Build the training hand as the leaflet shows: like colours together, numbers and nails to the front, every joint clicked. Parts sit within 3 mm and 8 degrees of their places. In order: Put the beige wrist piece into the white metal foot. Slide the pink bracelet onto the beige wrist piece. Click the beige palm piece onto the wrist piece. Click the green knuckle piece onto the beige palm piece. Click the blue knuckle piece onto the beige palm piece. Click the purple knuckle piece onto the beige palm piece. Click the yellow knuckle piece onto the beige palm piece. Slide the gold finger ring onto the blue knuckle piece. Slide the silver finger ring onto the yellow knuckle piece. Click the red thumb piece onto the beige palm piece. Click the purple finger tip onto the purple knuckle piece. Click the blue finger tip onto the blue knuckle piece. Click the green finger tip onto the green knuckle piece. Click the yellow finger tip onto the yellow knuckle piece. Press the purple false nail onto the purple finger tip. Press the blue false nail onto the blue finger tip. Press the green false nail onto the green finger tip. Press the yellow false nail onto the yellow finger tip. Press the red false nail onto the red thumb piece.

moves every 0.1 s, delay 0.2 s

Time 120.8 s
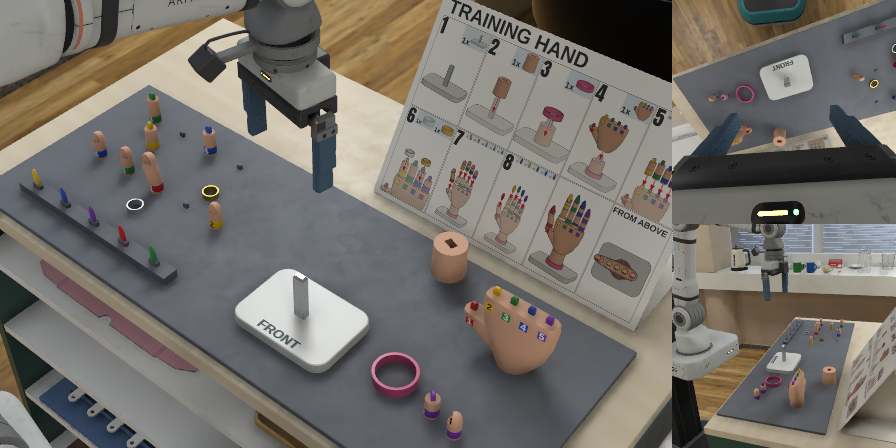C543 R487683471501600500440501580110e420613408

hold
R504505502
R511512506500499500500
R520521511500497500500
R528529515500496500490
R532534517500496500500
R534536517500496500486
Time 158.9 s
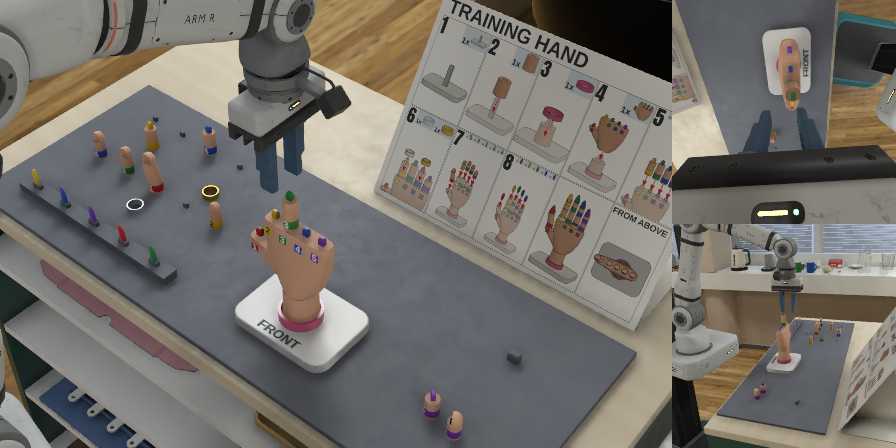C543 R483701486501600500435500424031e426616418

R482522547501500500503
R482522547
R482521547
R482521547
R482522547
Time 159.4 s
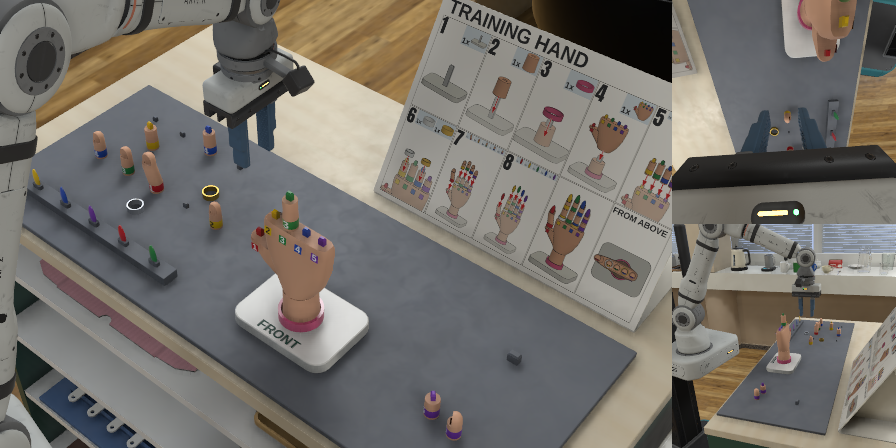C543 R473714513501600500435500424034e430624439

R482522546
R482521546
R482521547
R482521547
R482521545500501500500
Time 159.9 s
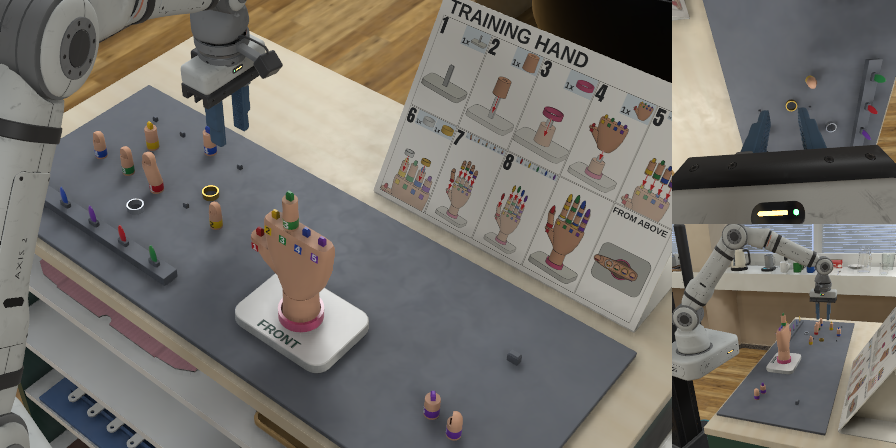C543 R463725538501600500435500424034e431637459

R484519542
R488515533
R491510523
R495505511
hold
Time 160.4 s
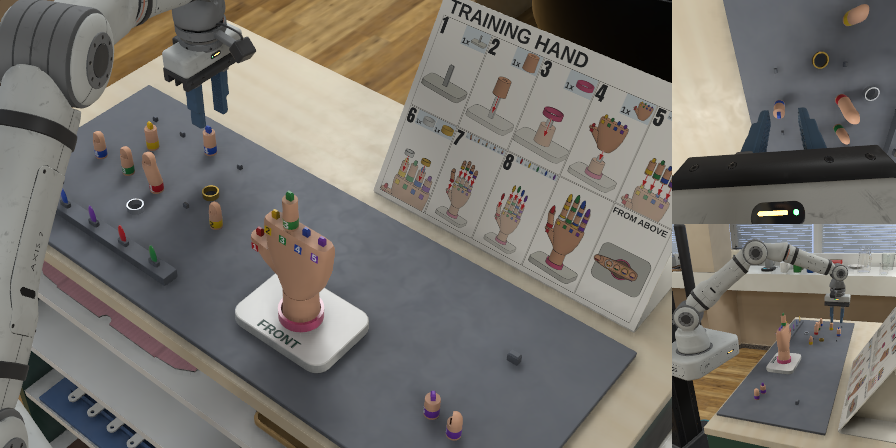C543 R455734559501600499435500424034e430651473

hold
hold
hold
R501509500
R501520500
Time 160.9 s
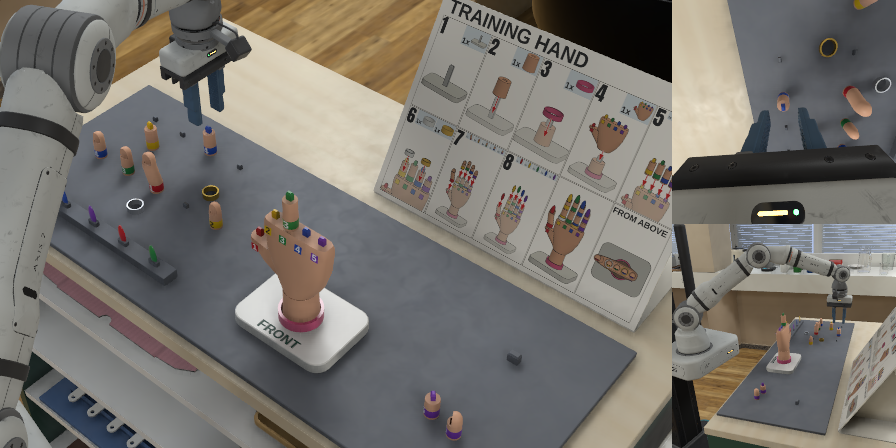C543 R454736561501600500435500424034e430653475

R500529500
R500530500
R500524500
R500516500
R499508500
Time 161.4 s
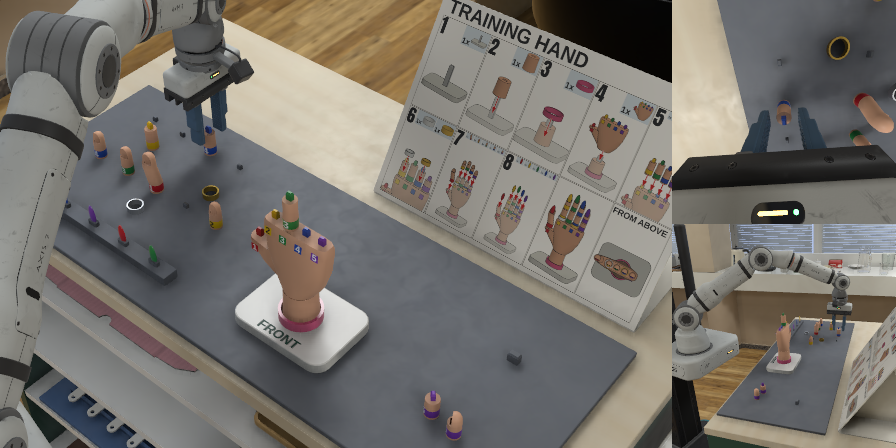C543 R454747562501600500435500424034e431658478

hold
hold
R500499500501500500466
hold
hold
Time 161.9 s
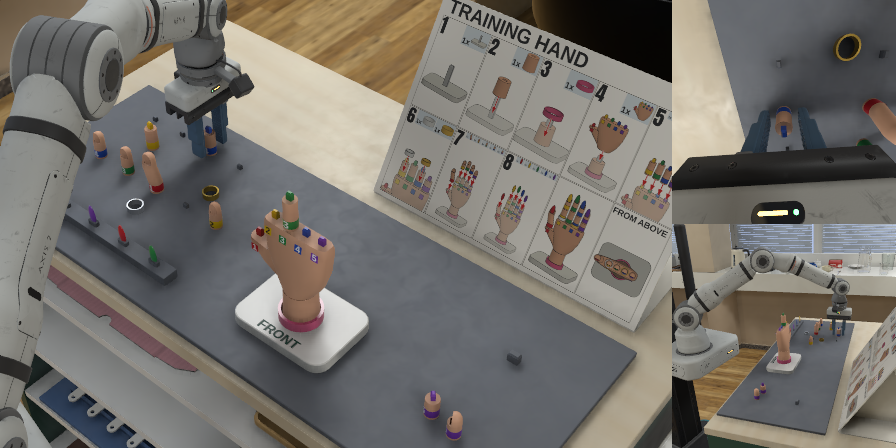C543 R454751562501600500435500424034e431658479

hold
hold
hold
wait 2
R500490499
R501478499
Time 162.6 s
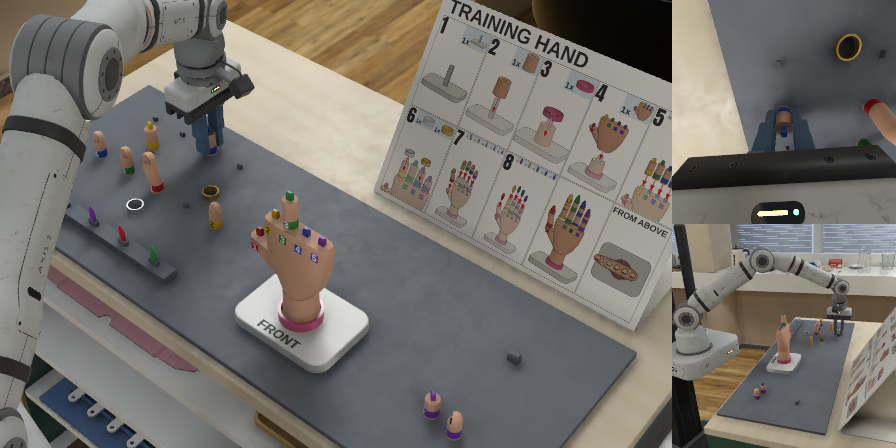C543 R454751562501600501435501424018e431658478

R501466497
R502459494
R506454485
R510454475
R515461465
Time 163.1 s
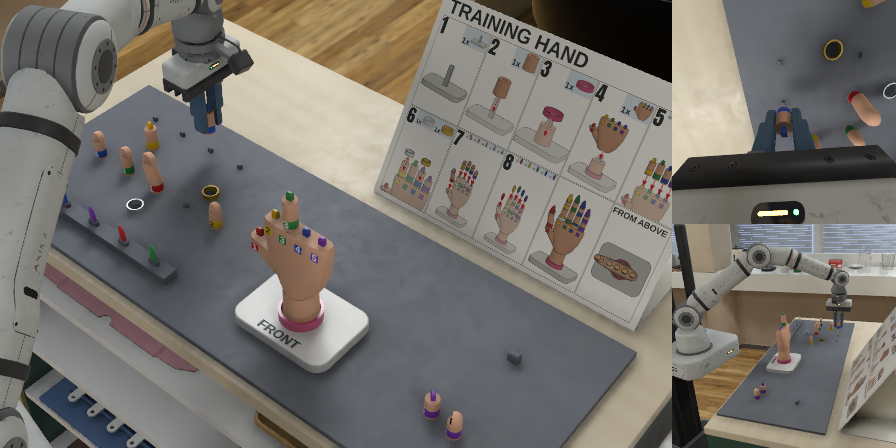C543 R455738560501600501435501424018e430652475

R518469458
R519474454
R519476452
R520477452
R520477452
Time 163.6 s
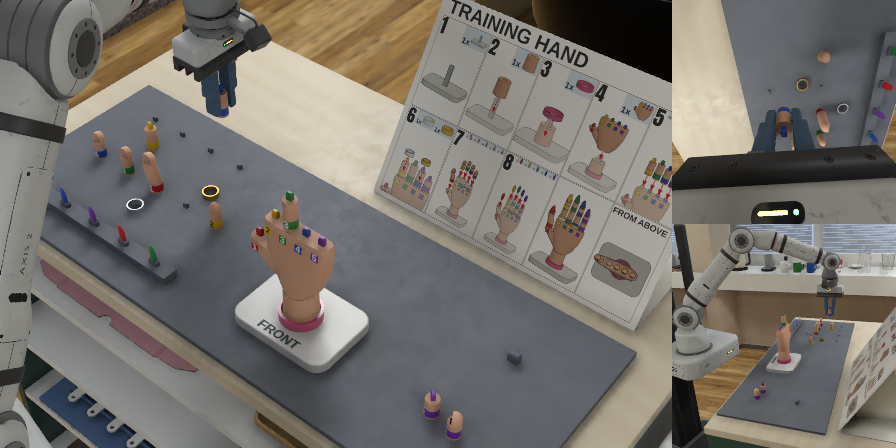C543 R463718542501600501435501424018e431635457

R520478452499499500500
R520478451
R520477452
R520477452
R521480451
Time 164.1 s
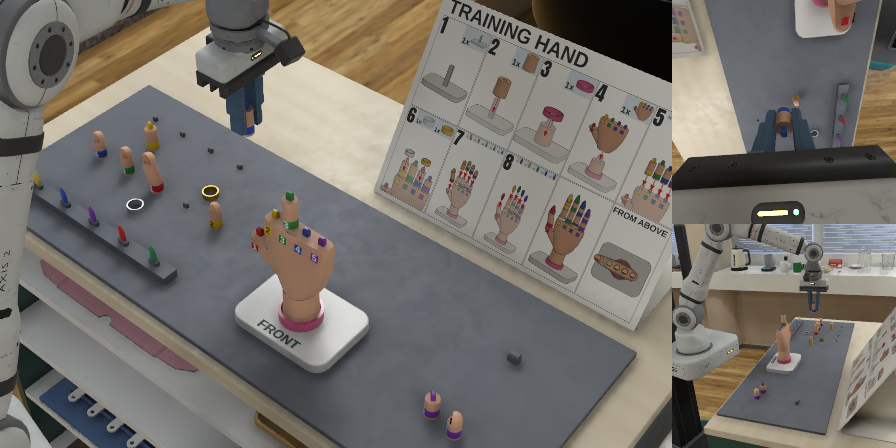C543 R474705513501600501435501424018e429621433

R521483451
R521487450
R521491450
R519499455
R516507463
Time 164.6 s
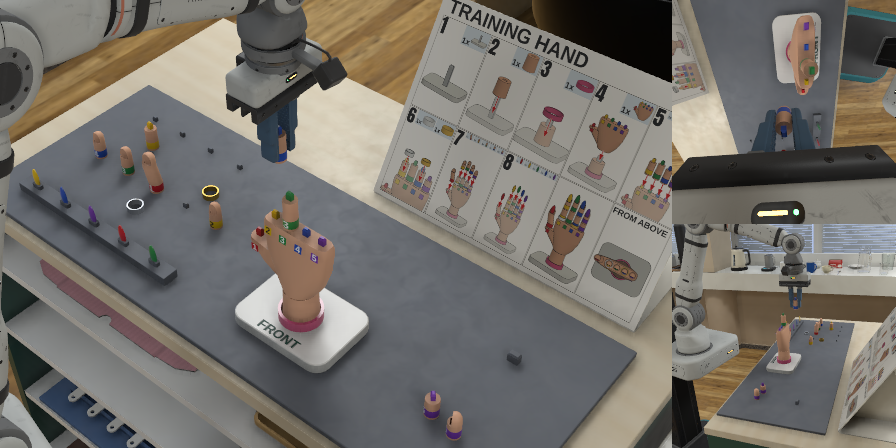C543 R484697489501600501435501424018e427616420

R510515478
R504518491
R501513499
R500505500
hold
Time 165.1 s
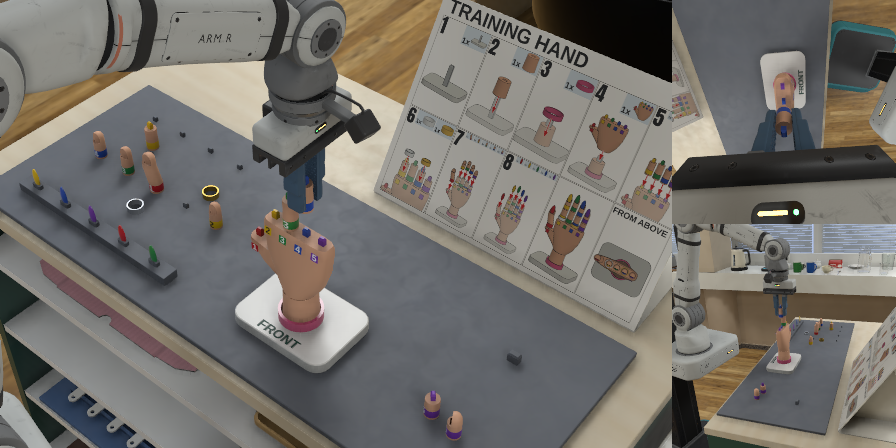C543 R491702473500600500435500424018e426615414

hold
R500507500
R500514500
R500515500
R500512500
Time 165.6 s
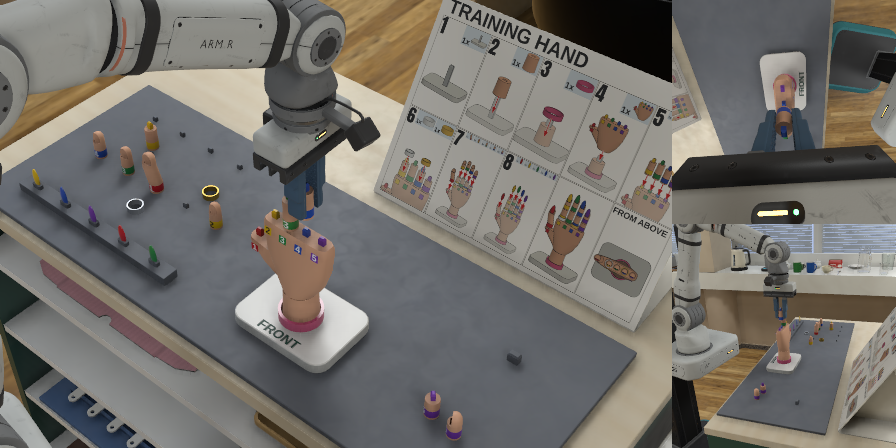C543 R491704473501600500435501424018e426615414

R500510500
R500511500
R500511500
R500510500
R500510500
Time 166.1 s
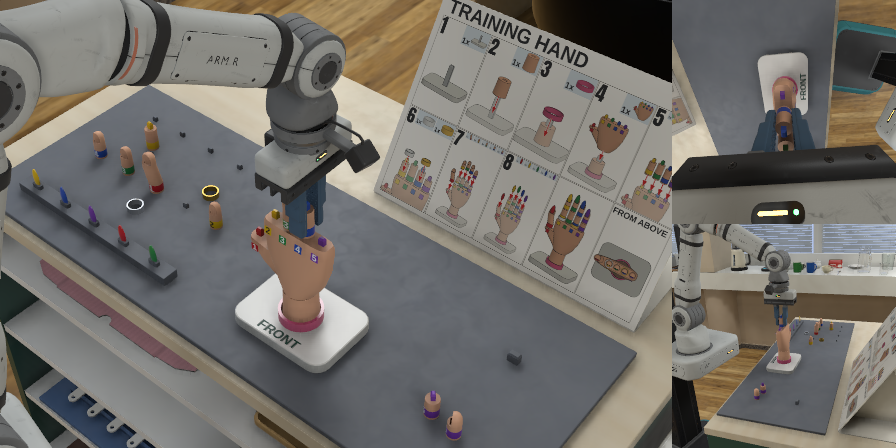C543 R491710473501600500435501424018e428616416

hold
hold
R500504500
R500498500500500500500
R500497500
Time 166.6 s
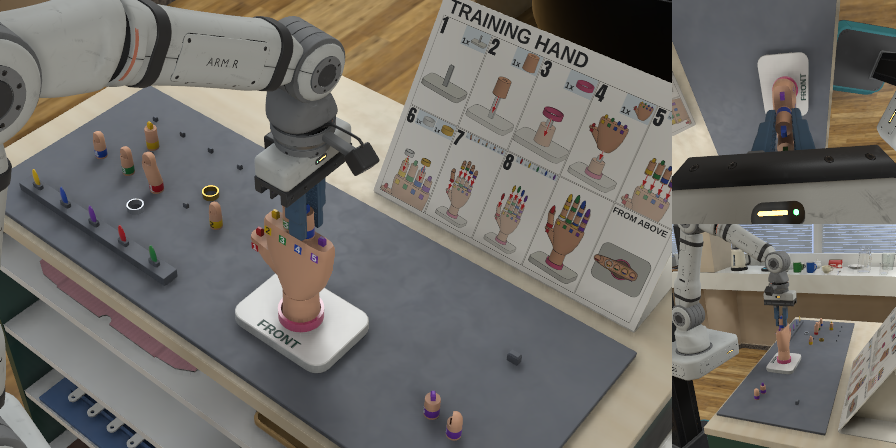C543 R491711473501600500435501424018e428616416

hold
hold
R500497500500500500513
hold
hold
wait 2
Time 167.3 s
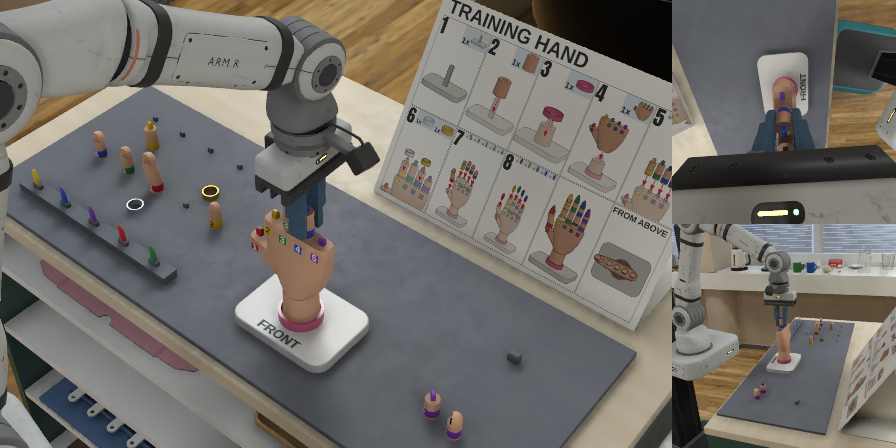C543 R491710473501600500435501424020e428616416

hold
hold
hold
R500491500
R500482500500501500500
R503478497500504500500
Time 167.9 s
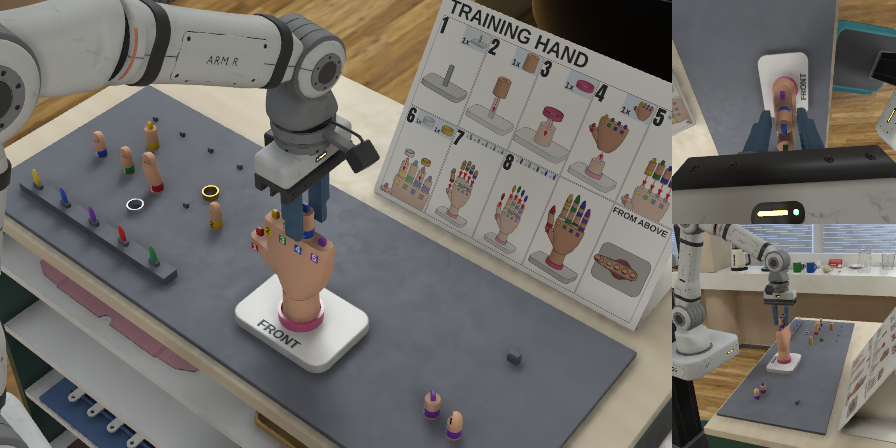C543 R491710473501600500435501424031e428616415

R507482493500508500500
R513496488500511500500
R518510483500513500500
R523521478500515500500
R526526476500517500503
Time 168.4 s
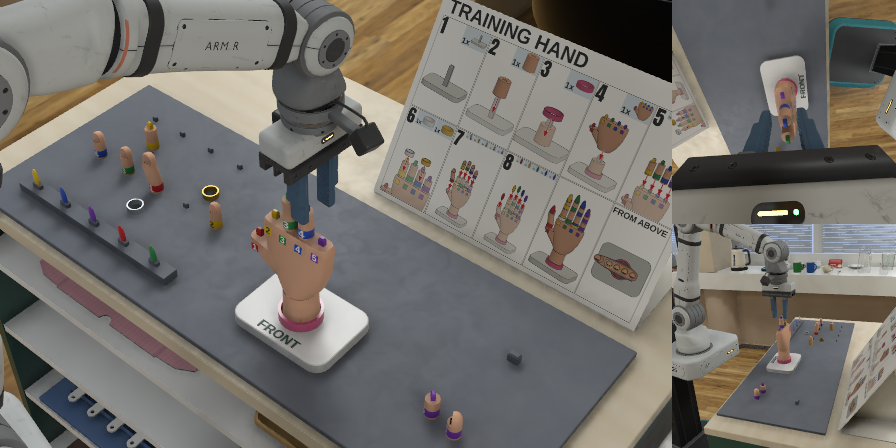C543 R495703470501600500426501433031e428615413

R526528475500518500500
R526527475500518500500
R526527475499518500500
R526527475499518500500
R526527475500518499500
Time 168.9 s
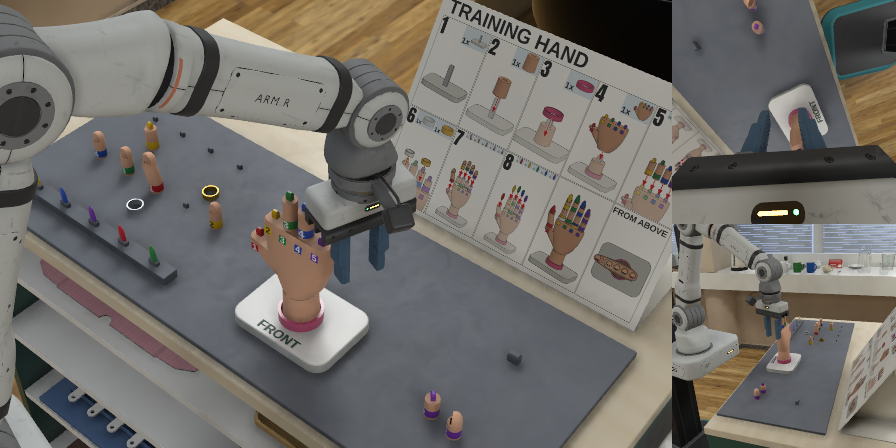C543 R509717457500600501409500460034e438618414

R526526475500518499500
R525526476500517500500
R523524478500516500500
R518519483499513500500
R512512488499509499500
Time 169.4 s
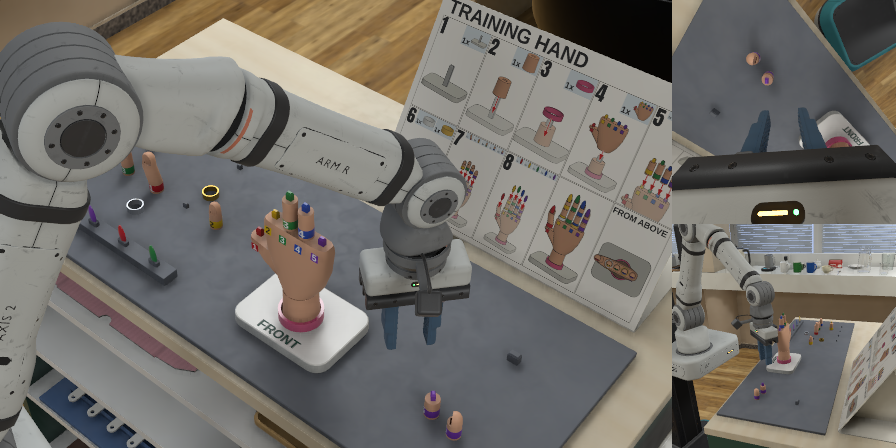C543 R523731444500600501400500491034e451623414

R506506494
hold
R500500500500500500500
hold
R500502500
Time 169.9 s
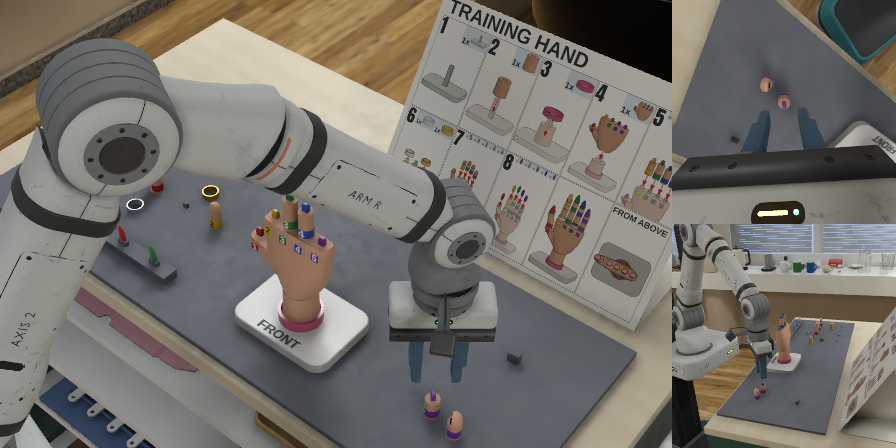C543 R527736439501600500400501502034e455625414

R500510500
R500519500500499500500
R500527500
R499529500
R499524500
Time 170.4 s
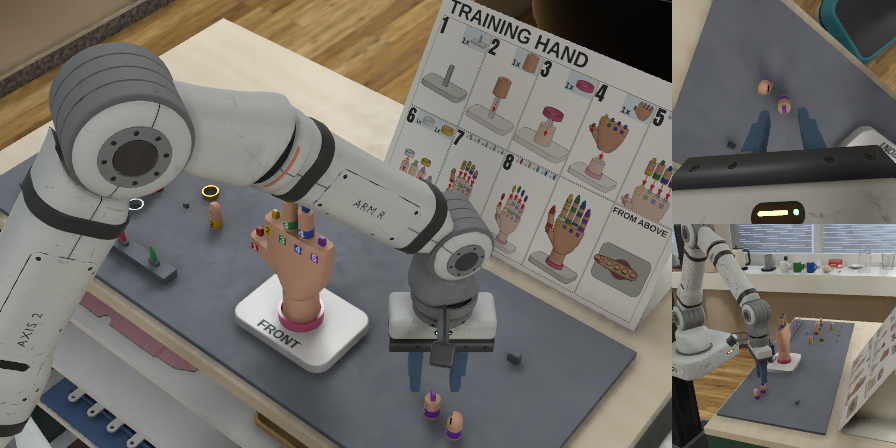C543 R527742439500600500400500501034e457627415

R500516500
R500508500
hold
hold
R500499500500500500466
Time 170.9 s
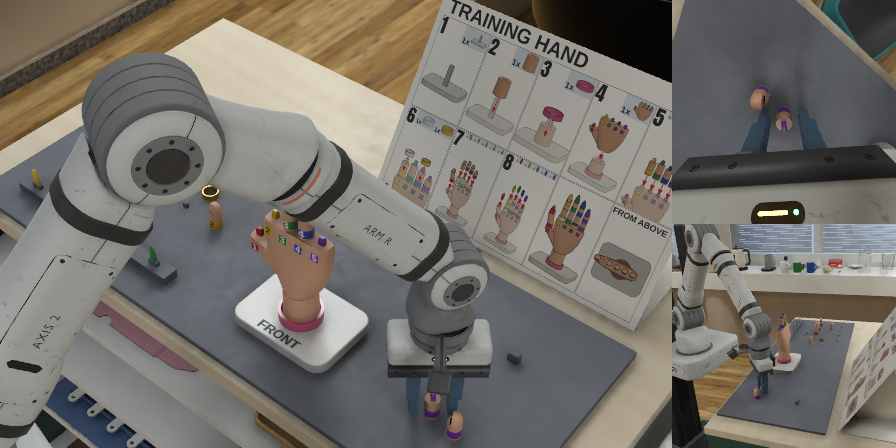C543 R527751440500600500400500501034e462630417

hold
hold
hold
hold
hold
hold
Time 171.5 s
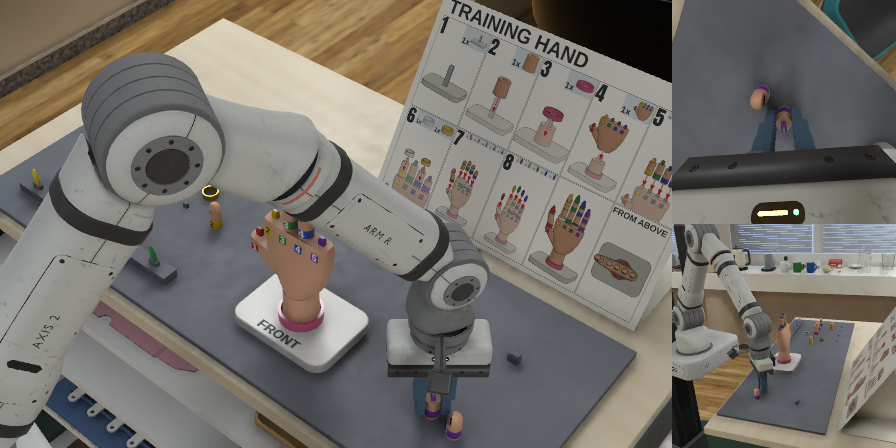C543 R527751440500600500400500501018e462630417

hold
R500490500
R500479500500499500500
R498469501500494500500
R497463503500488500500
R493457507500484500500
R488454511500482500500
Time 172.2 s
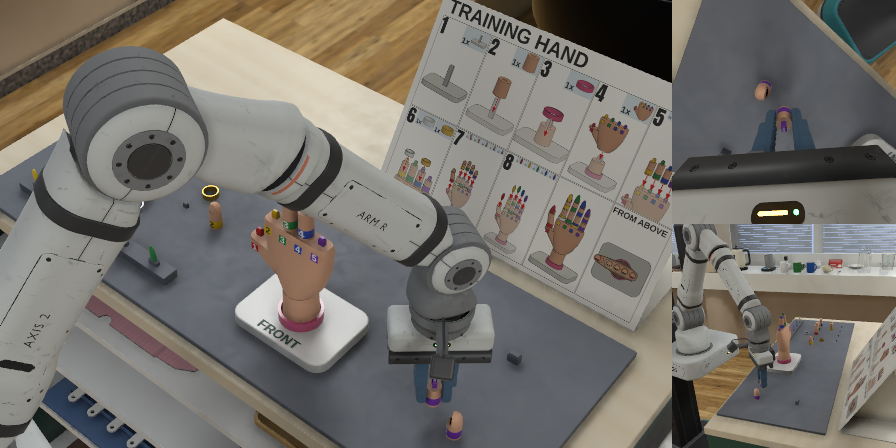C543 R527741440500600500400500495018e456626415

R482457517500481500500
R478461521500481501500
R474465525500481501500
R472467527500481500500
R471469528500481500500
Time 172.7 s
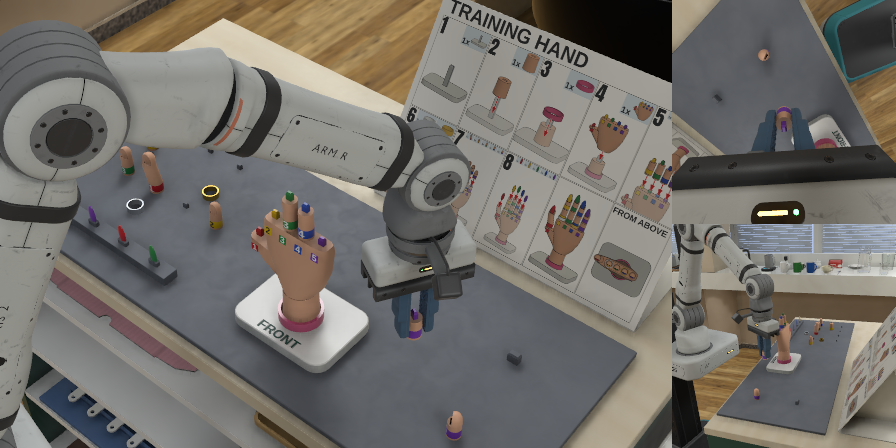C543 R518719448501600500407500462018e441619413

R470471528501481500500
R469477529501481501500
R469483529500483501500
R476491524500487500500
R483497517500491500500
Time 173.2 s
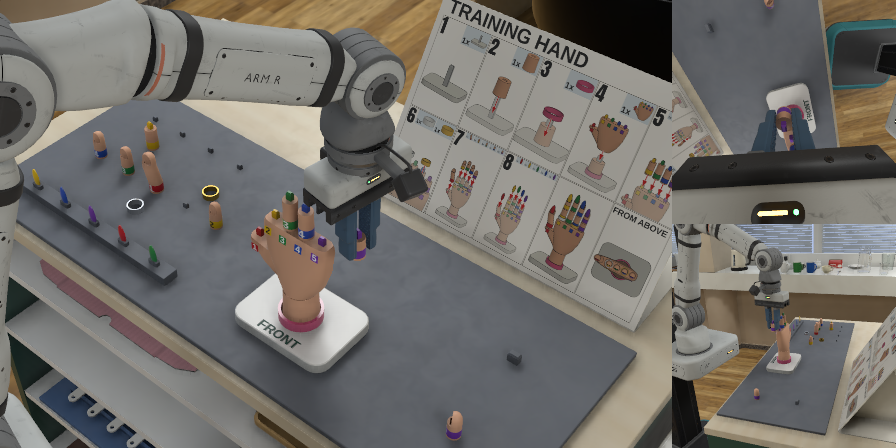C543 R503705462501600500424501435018e431616413

R491499508500495501500
hold
R500500500
hold
R500501500
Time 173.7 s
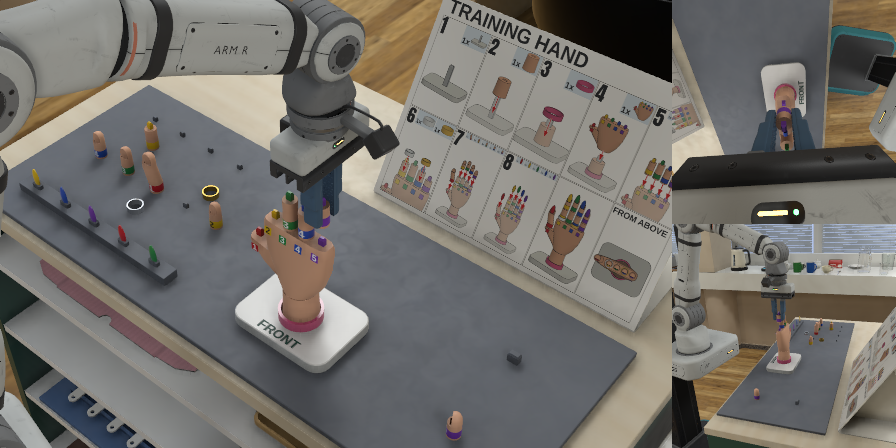C543 R496702469500600500435500424018e428615413

R500508500
R500514500
R500515500
R500512500
R500510500
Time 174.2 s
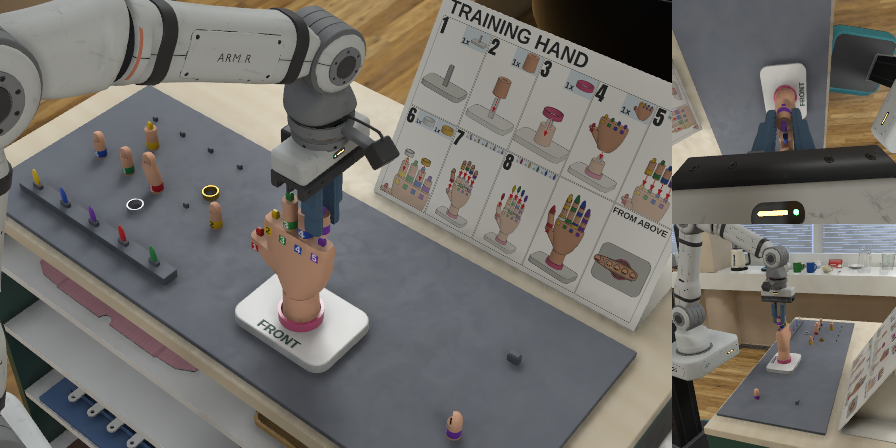C543 R496706469500600500435500424018e428616414

R500510500
R500510500
R500510500
R500510500500500500500
hold
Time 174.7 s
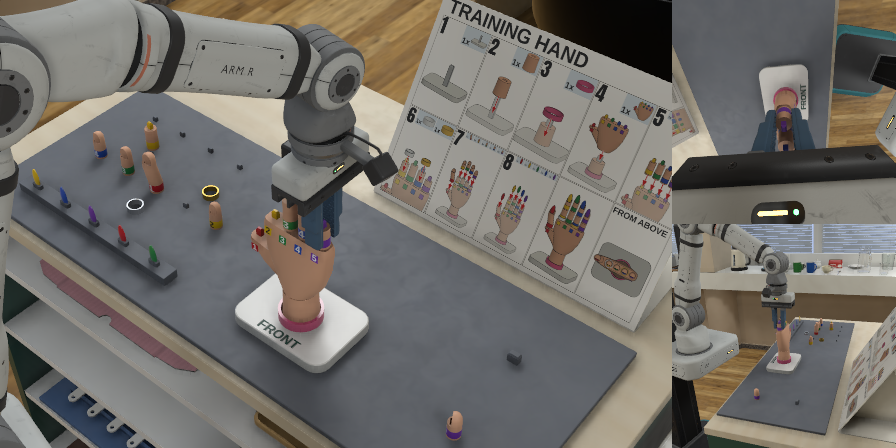C543 R496711469501600500435501424018e430616415

hold
R500504500500500500500
R500498500
R500497500
hold
hold
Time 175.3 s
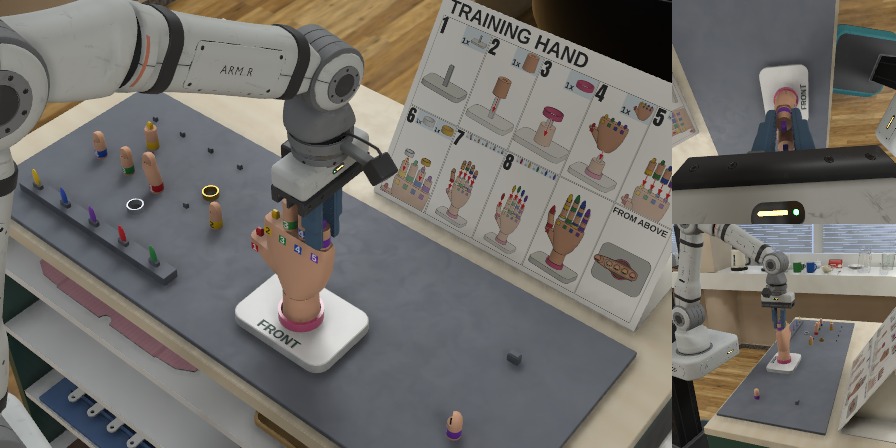C543 R496711469501600500435501424018e429616415

R500497500500500500513
hold
hold
hold
hold
hold
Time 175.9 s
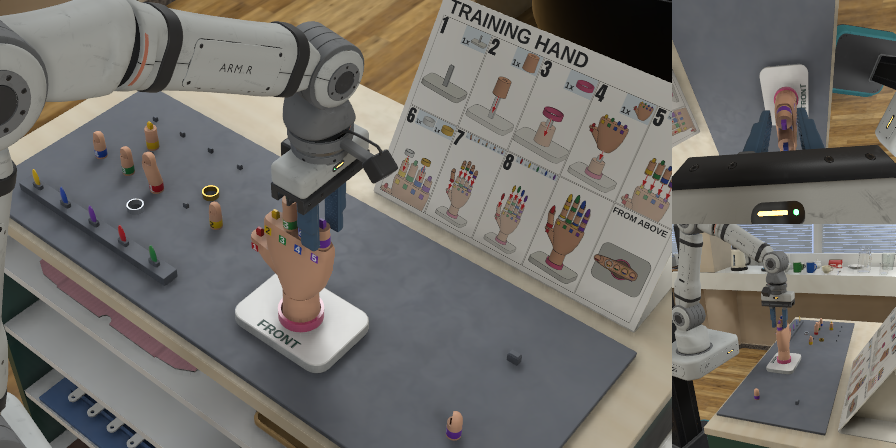C543 R496710469501600500435501424031e429616415

R500489500
R499477501
R495469507501501500500
R490470514500502500500
R482480527500502500500
R475492538500502500500
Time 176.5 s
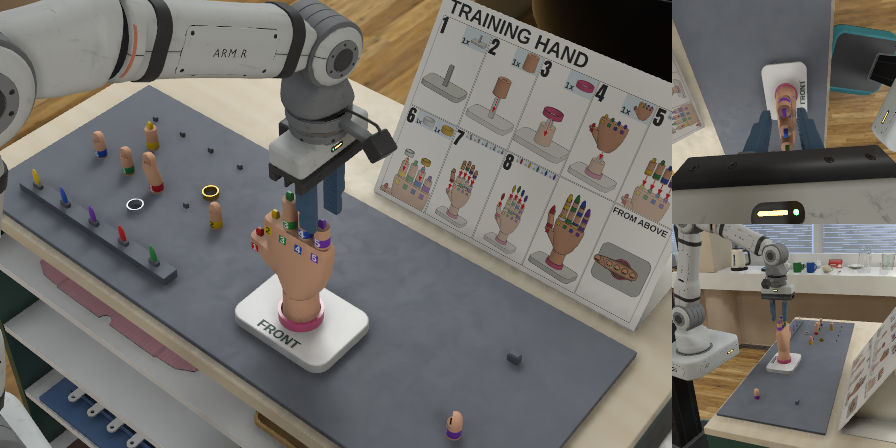C543 R494700471501600501434501425031e426615413

R472501543500502500500
R471505544500502500500
R471509544500502500500
R471511544500502501503
R472515543501502501500
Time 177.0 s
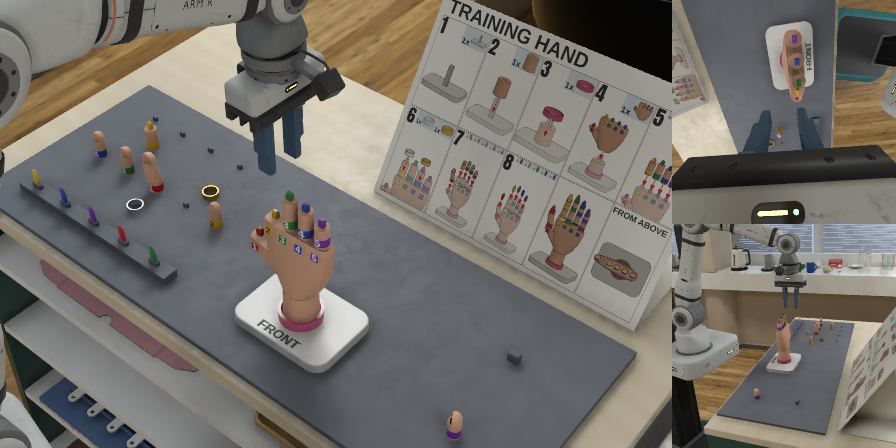C543 R482697489501600500431501427031e426616419

R472518542501502500500
R472520542501502500500
R473522541500502501500
R474523540500502501500
R473523540501502500500
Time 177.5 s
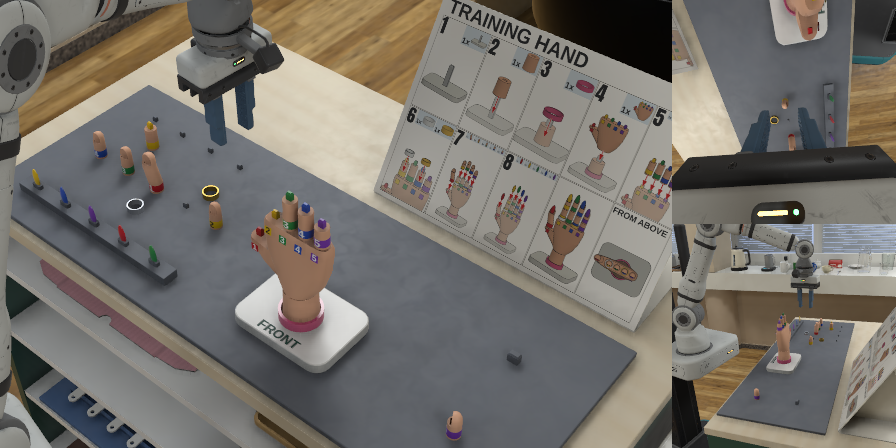C543 R465707515501600500428501430034e426622437

R473523540501502500500
R473523540500502500500
R474524540500502500500
R473524540501502500500
R473523540501502500500
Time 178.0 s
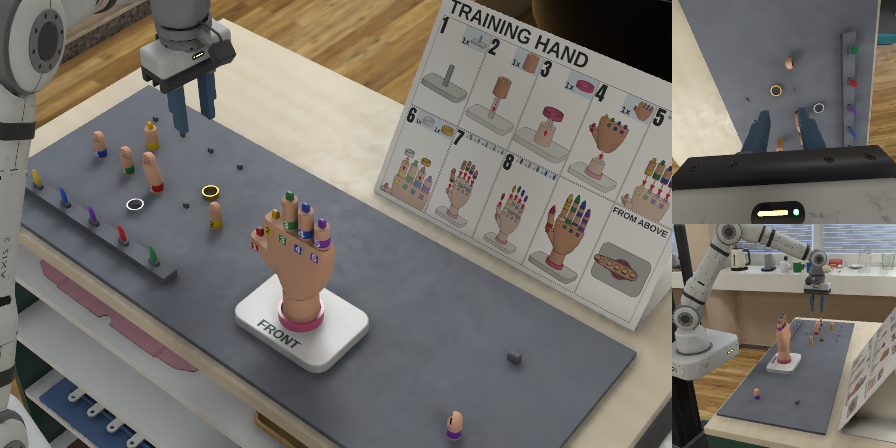C543 R453718534501600500426501433034e425630451

R474523540501502501500
R475522539501502501500
R476521536500502500500
R481516528
R487511519501501500500
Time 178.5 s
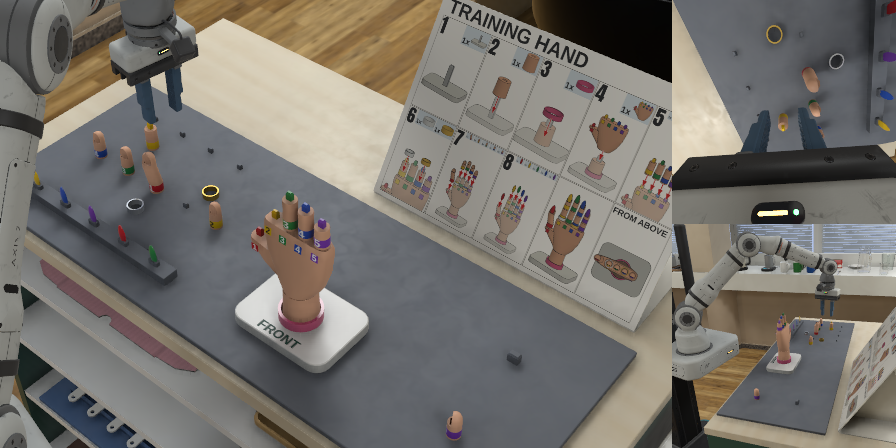C543 R438730556500600500423500436034e422644469

R494505509
hold
hold
hold
hold
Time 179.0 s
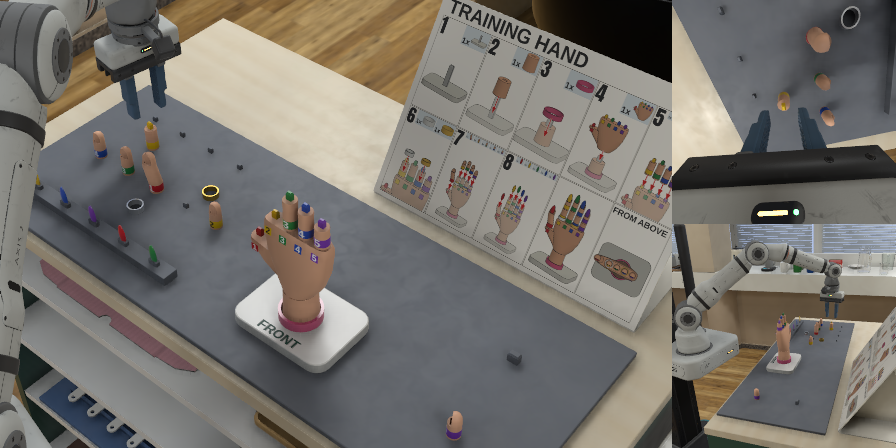C543 R432736565501600500422501437034e419652476

hold
R500510500
R500520500500499500500
R500528500
R500529500
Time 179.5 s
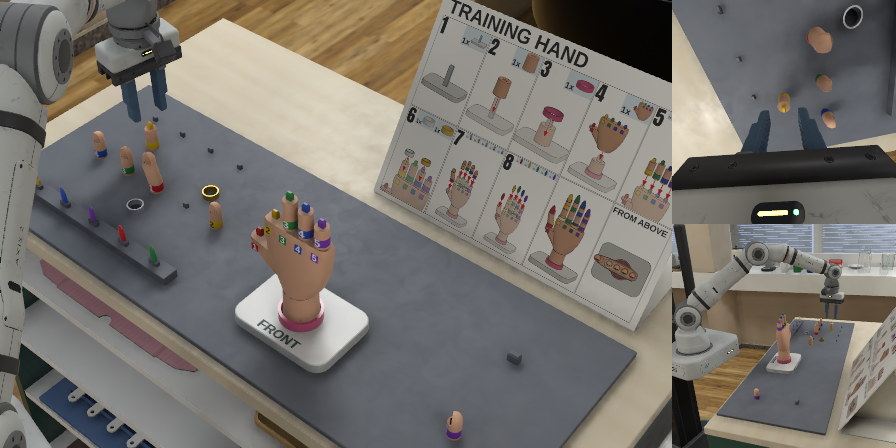C543 R432740565501600501423501436034e419653477

R500524500
R500517500
R500508500
hold
hold
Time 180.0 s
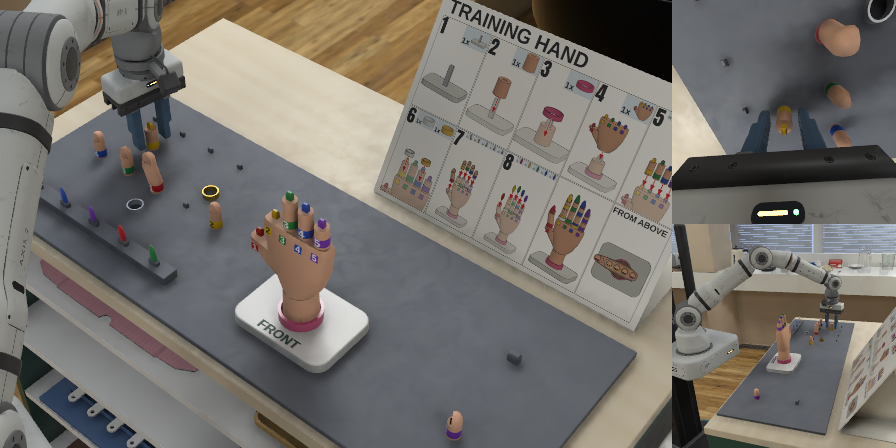C543 R432751565501600500423501436034e420657480

R500499500500500500466
hold
hold
hold
hold
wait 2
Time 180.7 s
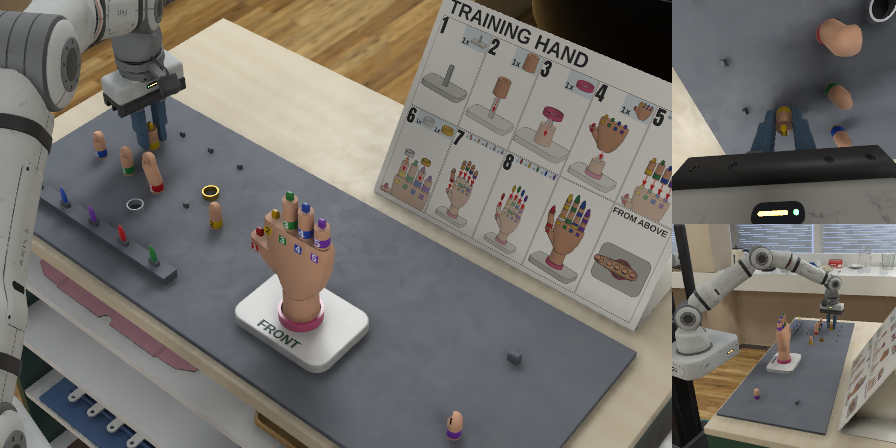C543 R432751565501600501423501436018e420657480

hold
R500491500
R500481499
R500478499500504500500
R500481499500509500500
R501481499500514500500
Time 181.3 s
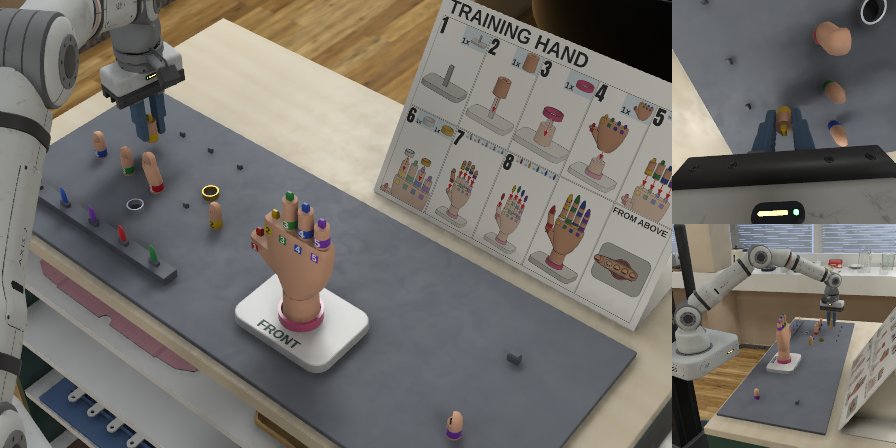C543 R432746565501600501423501437018e420656479

R502477497500517500500
R503475494500518500500
R505477491500519500500
R507479489500519500500
R508480486499519500500
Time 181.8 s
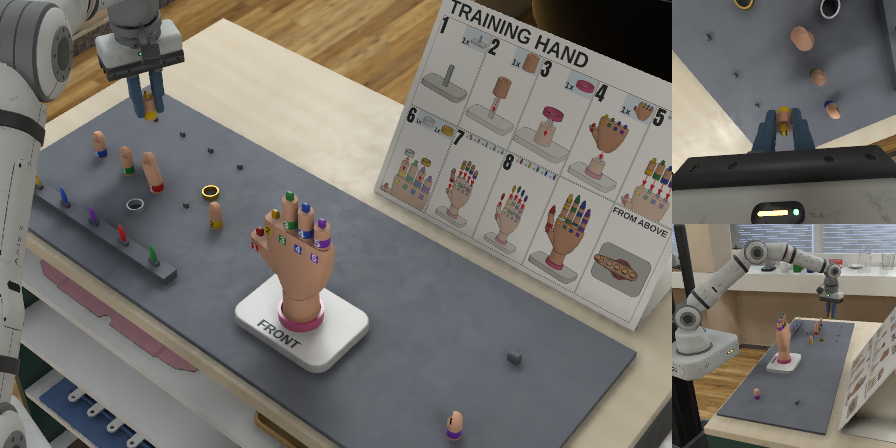C543 R434734563501600501408501461018e420651475

R509482484499519500500
R510485482500519500500
R511488481500519500500
R512490480500519500500
R512491480500519500500
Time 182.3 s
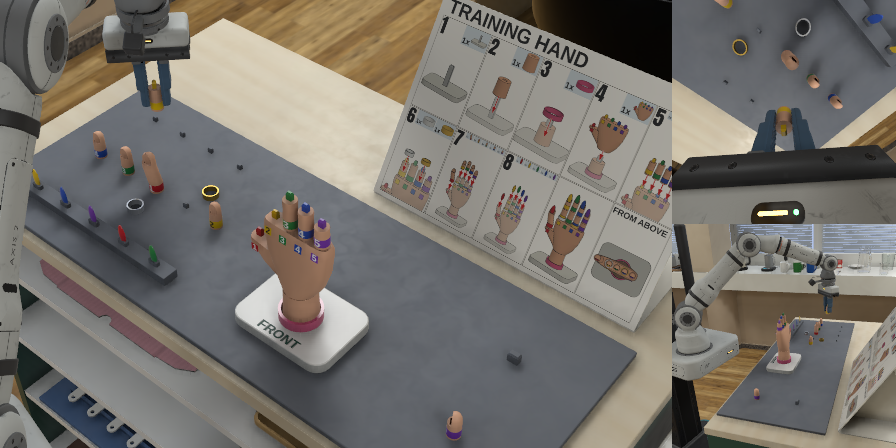C543 R438725555501600501400501496018e421642468

R512492479500519500500
R512492479500519500500
R512493479499519500500
R513493479499519500500
R513493479500519500500
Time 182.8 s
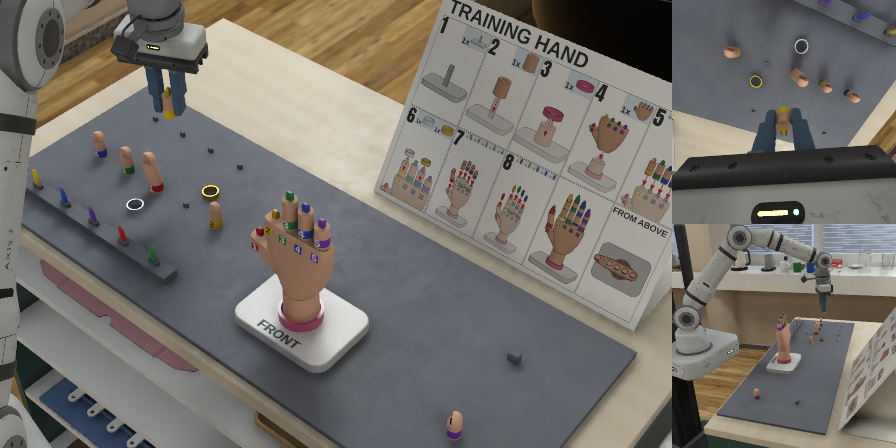C543 R446720543501600500406501535018e423633457

R513492479500519500500
R512492478500519500500
R512493479500519500500
R512492479500519500500
R512492479499519500500
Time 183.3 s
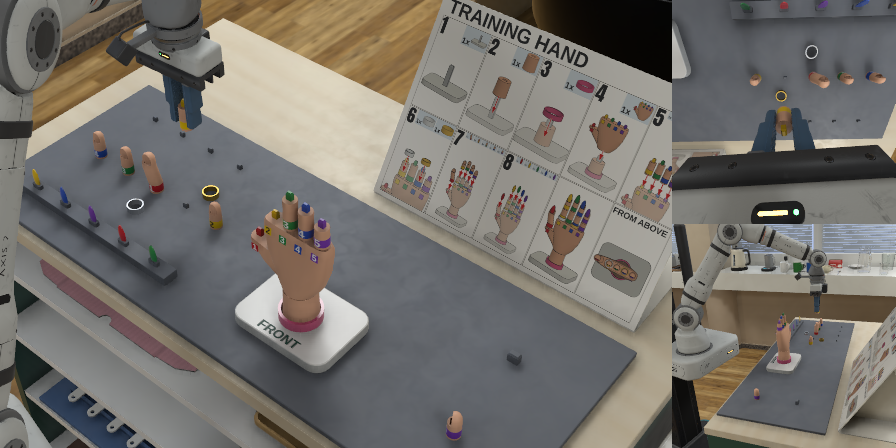C543 R452716531501600501425500566018e425628448

R512493479499519500500
R512493479500518500500
R513493479500518500500
R513492479500519500500
R512493479500519500500
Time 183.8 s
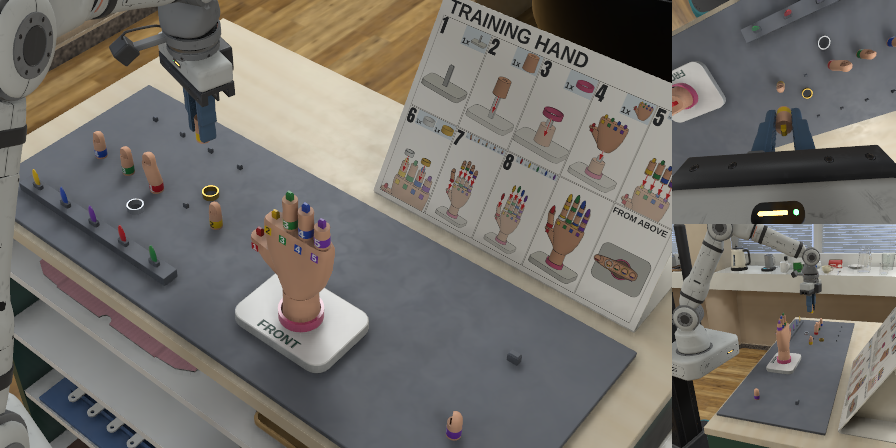C543 R459713520501600500452500588018e425623439

R512492479500519500500
R512492479500519500500
R512493479500519500500
R513493479499519500500
R513492479499519500500
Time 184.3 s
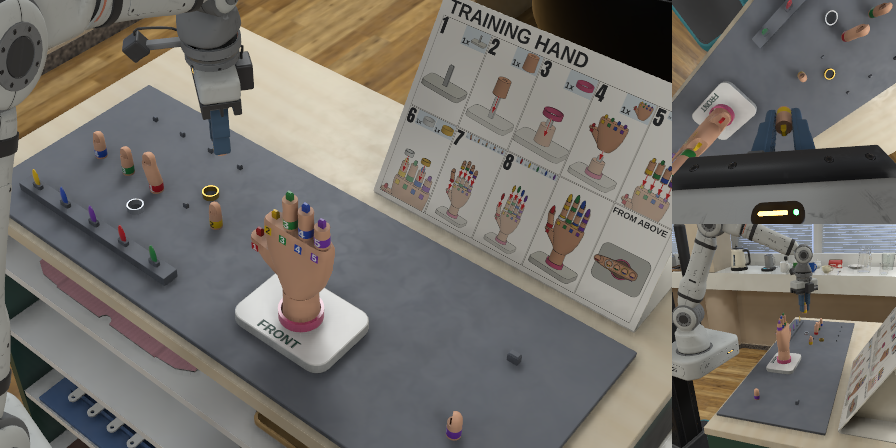C543 R466709509501600501486499599018e425619431

R512493479500519500500
R512493479500519500500
R512493479500519500500
R513493479499519500500
R513494479499519500500
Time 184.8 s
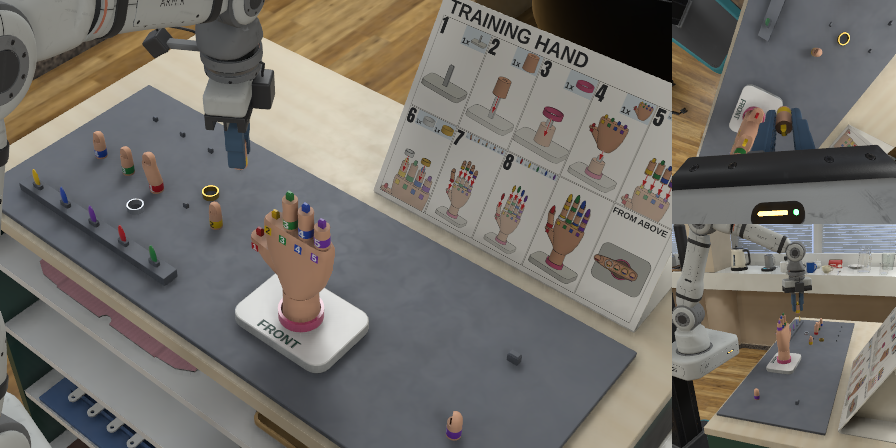C543 R472705499500600500518500598018e425617425

R513495479500519500500
R512496478500519499500
R512496479500518499500
R511498480500517500500
R509500484500514500500
